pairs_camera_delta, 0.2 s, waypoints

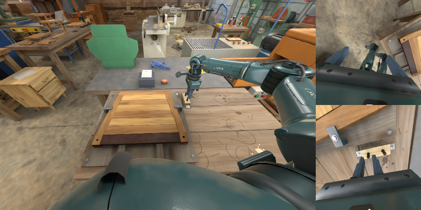R 193 -62 658, -1 70 71, -3 -71 70, 22. L -405 147 178, 0 69 72, 68 -53 51, 110. Base. Head -17 46. Camera 499, 0 -69 -72

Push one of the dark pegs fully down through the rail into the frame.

R: position x=+0 y=+10 z=+11 | L: position x=+0 y=+0 z=+0 | base forward=+0 left=+0 turn_left=+0.0 | head pan=+0.1 tilt=+0.0
